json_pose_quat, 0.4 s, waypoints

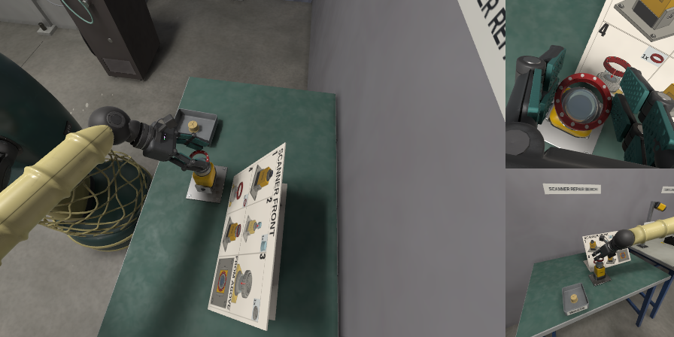R 692 -241 197, 74 -3 -67, -4 -100 0, 58. Camera 792 -606 813, 7 44 -89, 99 -12 2
{"arm": {"position": [0.692, -0.241, 0.197], "rotation": [0.006, 0.914, -0.019, 0.405], "gripper": 0.058}}

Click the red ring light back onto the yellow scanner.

{"arm": {"position": [0.692, -0.241, 0.179], "rotation": [0.006, 0.914, -0.019, 0.404], "gripper": 0.046}}
